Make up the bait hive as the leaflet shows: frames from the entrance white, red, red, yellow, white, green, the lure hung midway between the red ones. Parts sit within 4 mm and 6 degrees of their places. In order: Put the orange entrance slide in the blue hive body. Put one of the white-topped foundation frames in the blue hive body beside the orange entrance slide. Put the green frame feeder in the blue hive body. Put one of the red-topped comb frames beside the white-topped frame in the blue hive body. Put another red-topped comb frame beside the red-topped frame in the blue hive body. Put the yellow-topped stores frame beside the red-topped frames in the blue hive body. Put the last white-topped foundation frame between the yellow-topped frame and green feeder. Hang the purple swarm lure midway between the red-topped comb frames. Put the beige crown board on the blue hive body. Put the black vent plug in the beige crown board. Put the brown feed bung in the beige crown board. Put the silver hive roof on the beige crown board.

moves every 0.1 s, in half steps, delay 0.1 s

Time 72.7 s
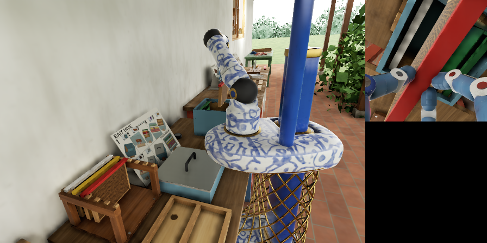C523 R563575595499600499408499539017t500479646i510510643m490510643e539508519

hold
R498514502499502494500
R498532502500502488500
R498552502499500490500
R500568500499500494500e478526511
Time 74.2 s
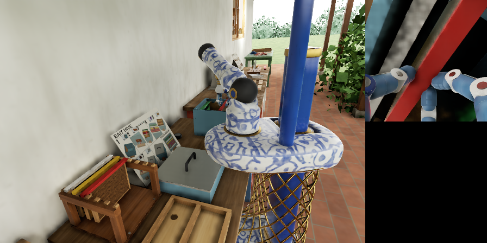C523 R563618595506600498409506540017t500479646i510510643m490510643e532524527

R500516500t500507497i500496499m500496499
Rt500501499i507500502m493500502
Rt500496500i512503503m488503503
Rt500496500i513503503m487503503
Ri511503503m490503503
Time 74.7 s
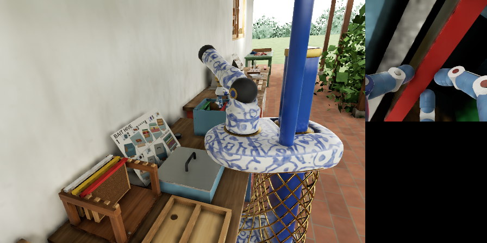C523 R563621595506600498409506540028t500476646i517511645m483511645e532525528

Ri504502501m496502501
Rm500501500
Ri499500500m501500500
hold
hold
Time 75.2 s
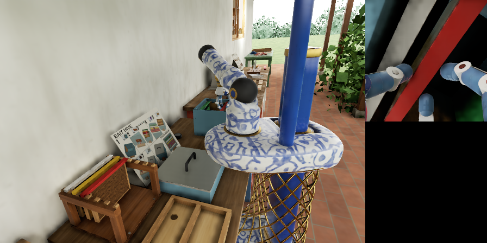C523 R563621595506600498409506540037t500474646i523513647m477513647e532525528

hold
hold
R500502498
hold
hold
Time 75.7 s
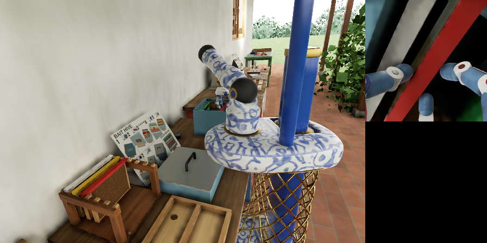C523 R563621595506600498409506540036t500474646i523513647m477513647e532525528

hold
R500482500
R500462500t500497501i501501500m498501500e495486491
R500440500
R498430498t500498500
R493440491
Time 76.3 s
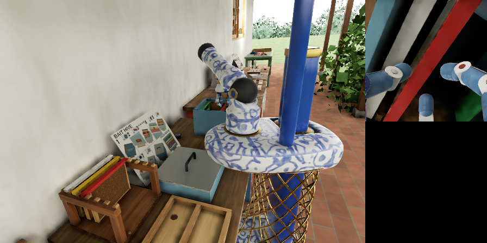C523 R563614595506600499408506540039t500472647i523514647m476514647e532522526

R484464480
R463484457
R446494435
R433496421e447456437
R428498414e448456431
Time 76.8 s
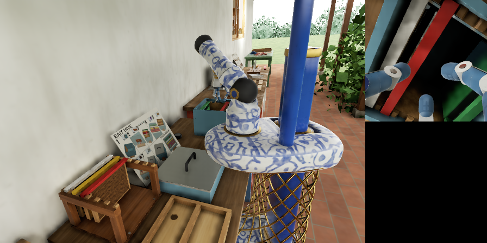C523 R556605586506600499408506540040t500472646i524514647m475514647e526512517

R424500412500500502500e455458428
R425500410
R426500412
R424500412
R426498412
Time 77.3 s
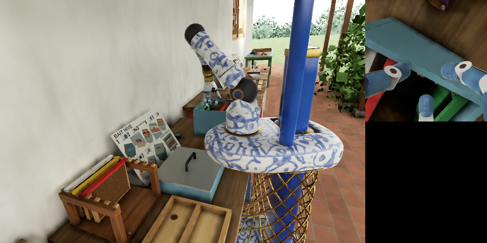C523 R537605563505600500408505540040t500472646i524514647m475514647e515500497

R426498412498500502500
R426500414e485478426
R424500412e485482424
R424500412e491482426
R426500414498500502500e497484429
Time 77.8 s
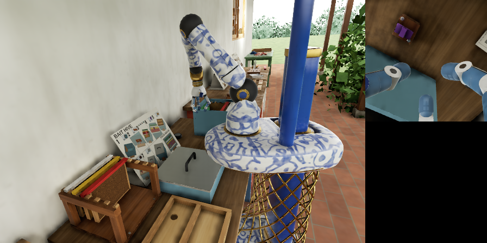C523 R517605539504600499408504540040t500472646i524514647m475514647e511493476

R426500412e501488430
R426500412500500502500e503490432
R424498412e502492434
R426500412e502496438
R426500414498500502500e503500442
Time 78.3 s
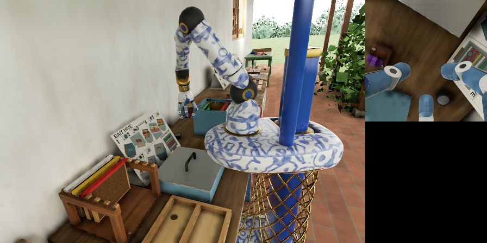C523 R498605515504600499408504540040t500472646i524514647m475514647e511489456

R424500412e503504442
R424500412e501506444
R426500412500498502500e501508446
R426500412e501510448
R426500412498500504500e498516449
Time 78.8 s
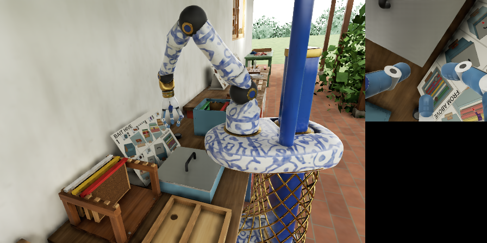C523 R478605491504600499408504540040t500472646i524514647m475514647e511491440

R426498414e496518453
R426500414
R424500412500500502500
R425500410
R426500412
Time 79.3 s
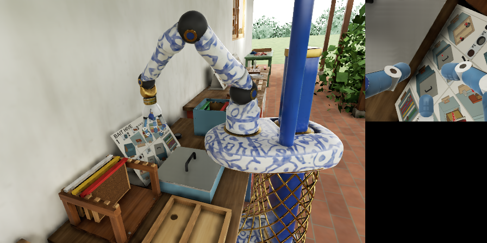C523 R459605467503600499408503540040t500472646i524514647m475514647e510496427

R426500414
R426500414499500504500e482538464
R426500414e482540465
R426500414e477544471
R426500412e475548477
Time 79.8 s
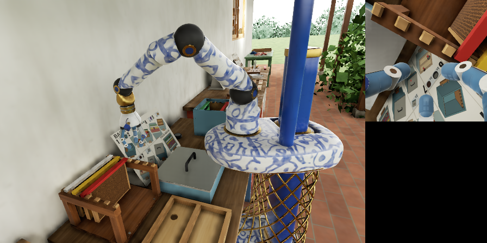C523 R440605443502600499408502540040t500472646i524514647m475514647e505506417

R424500412e472550482
R426502414498498504500e469554488
R433508425
R444514436
R463528459
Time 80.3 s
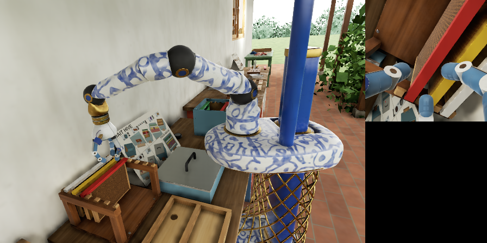C523 R421606420502600499408502539040t500472646i524514647m475514647e497521412

R480538479
R493526495
hold
hold
hold
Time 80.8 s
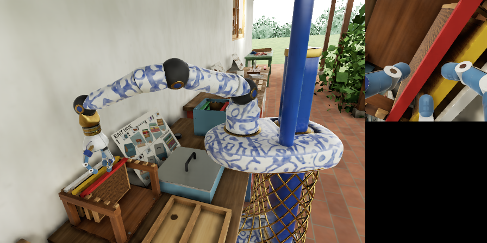C523 R416612414501600499408502539040t500472646i524514647m475514647e493528412

hold
hold
R497514512
R495528524
R497534522
R500532512
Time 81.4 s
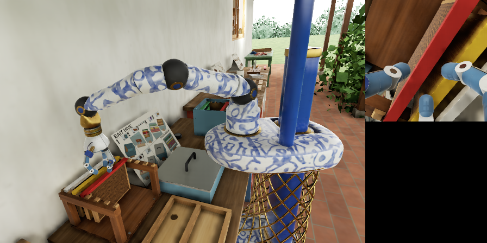C523 R415615416501600498408501539040t500472646i524514647m475514647e492529413

R499530504
R500526502
R500516500
Rm500501500
hold
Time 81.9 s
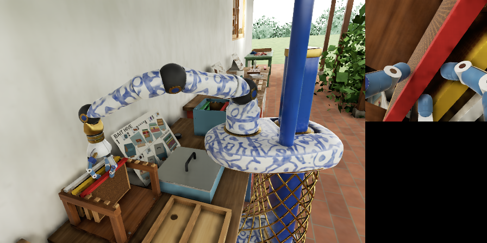C523 R415622418501600498408501539040t500472646i524513647m476513647e491532414

Rt500502500i497499500m503500500
Rt500508500i492496500m508497500
Rt500512500i489494500m511495500
Rt500512500i493496500m510495500
R500500502t500498500i495497500m505497500
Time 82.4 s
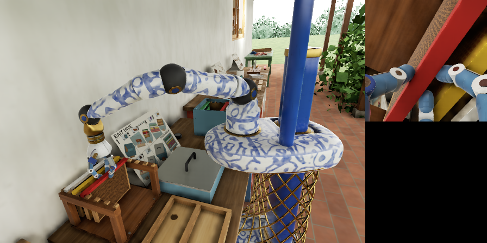C523 R415622418501600498408501539025t500477648i517510647m483510647e491532413

Rt500505497i496496497m502497498
Rt500510495i491493494m506494495
Rt500516493i489492492m510493493
Ri491492494m509493494
Rt500514494i495492496m506492496
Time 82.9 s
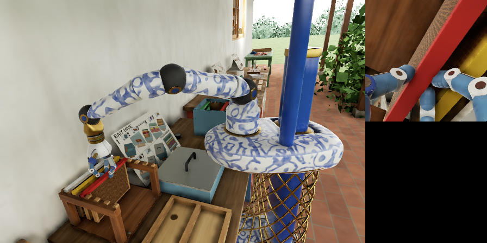C523 R415622418501600498408501539017t500478647i510509644m489509644e491532414

Ri497491498m503492498
Ri498491498m502492498
hold
R500496500i498490497m501491497
R500482500
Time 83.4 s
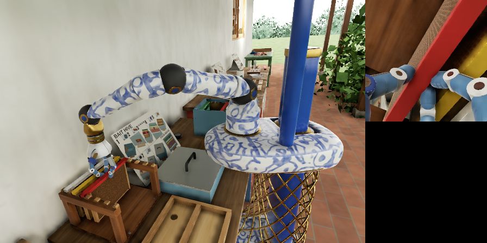C523 R415622418501600498408501539016t500477647i509508644m490508644e491532414

R502464500
R511442495i499490497m500491498e521468491
R524422489
R543410479500500500500t500515494i500490498
R556406475
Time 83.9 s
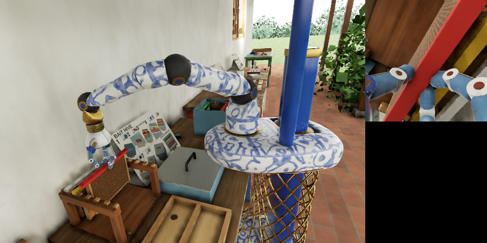C523 R418608416500600498408501539016t500477647i509508644m490508644e495525412

R562404474
R562404474
R560408473i500490497m499491498e566444488
R553414477
R540430487
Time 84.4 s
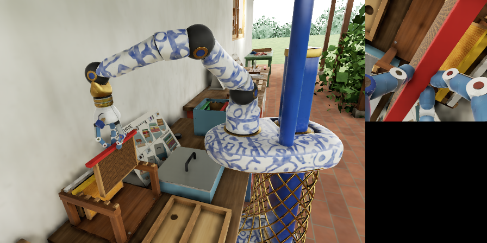C523 R434584410499600498408500539016t500477647i510507645m490507644e512506408

R524448505
R524470533
R535488559
R546496582t500516492i501491498
R550498595e532462530
